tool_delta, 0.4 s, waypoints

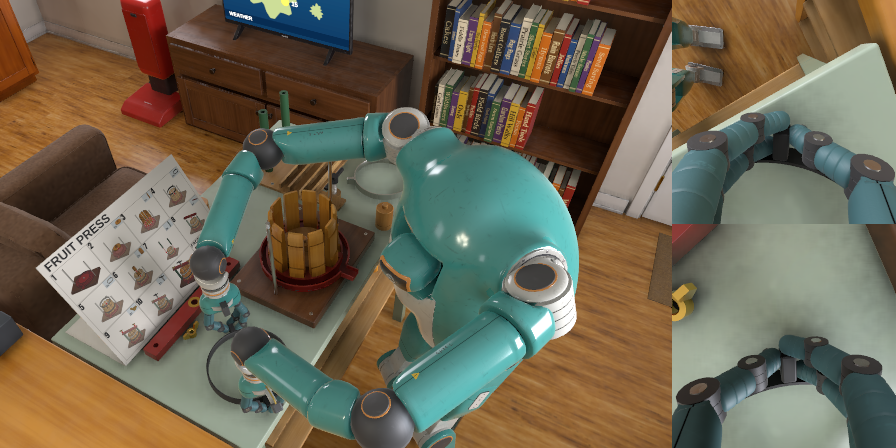R -248 1105 749, 5 100 3, 88 -6 48, 2, tips 0 -10 145, 12 4 145, -12 15 147. L -142 1108 554, 4 100 3, -88 5 -48, 2, tips 0 11 145, 12 -4 145, -12 -13 147. Base. Camera 1129, 0 71 70, 100 0 0

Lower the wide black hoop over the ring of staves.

R495498412500499500498t500512494i500496498m500486494 L496488413500499500498t500489495i500503499m500515494 B499499500
